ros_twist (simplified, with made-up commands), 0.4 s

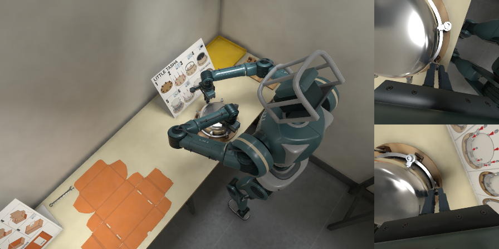R 519 14 102, 0 0 -100, 98 -21 0, 10. L 287 71 102, 1 0 -100, -99 -15 -1, 10. Base. Camera -118 604 1381, 40 -27 -88, -65 -76 -6

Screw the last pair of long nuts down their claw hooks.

right_twist: {linear: {x: 0.000, y: 0.000, z: 0.000}, angular: {x: -0.01, y: -0.01, z: -2.18}}
right_gripper: {position: 0.000}
left_twist: {linear: {x: 0.000, y: 0.000, z: 0.000}, angular: {x: 0.01, y: 0.01, z: -2.19}}
left_gripper: {position: 0.000}
cmd_vel: {linear: {x: 0.000, y: 0.000}, angular: {z: 0.000}}
